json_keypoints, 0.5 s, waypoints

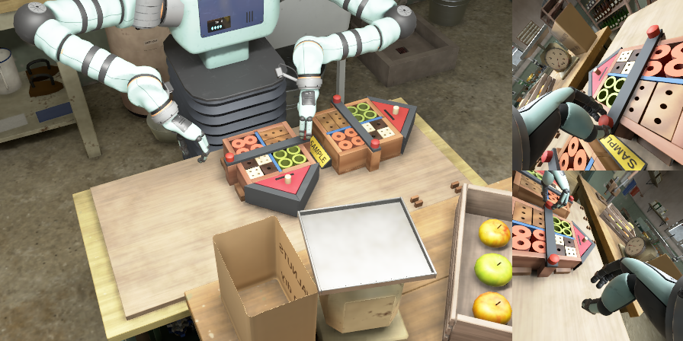R 456 -241 179, 0 0 -100, 77 64 0, 30, tips 13 18 105, 20 61 106, 5 60 105. L 427 67 116, 0 0 -100, -93 37 0, 16, tips 12 -24 105, 21 -52 106, 5 -52 105. Base. Camera 1480 -457 1107, -68 25 -69, 38 93 -4
{"right": {"points": [455.7, -241.5, 298.6, 436.9, -257.1, 178.5, 475.2, -225.0, 178.8], "thumb": [12.6, 18.0, 104.7], "index": [20.4, 60.7, 105.8], "middle": [5.1, 60.4, 105.3]}, "left": {"points": [427.1, 66.9, 236.3, 410.1, 73.1, 116.3, 443.5, 59.9, 116.3], "thumb": [12.0, -23.6, 104.9], "index": [20.6, -51.9, 106.4], "middle": [5.4, -52.4, 105.3]}, "base": [0.0, 0.0, 0.000]}

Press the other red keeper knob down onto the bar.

{"right": {"points": [456.0, -241.1, 298.5, 437.1, -256.8, 178.4, 475.4, -224.6, 178.6], "thumb": [12.5, 17.5, 104.6], "index": [20.3, 60.7, 105.8]}, "left": {"points": [427.4, 67.0, 238.3, 409.8, 73.5, 118.3, 444.5, 59.8, 118.3], "thumb": [11.8, -22.8, 104.9], "index": [20.7, -53.6, 106.7], "middle": [5.4, -53.6, 105.2]}, "base": [0.1, -0.1, 0.000]}
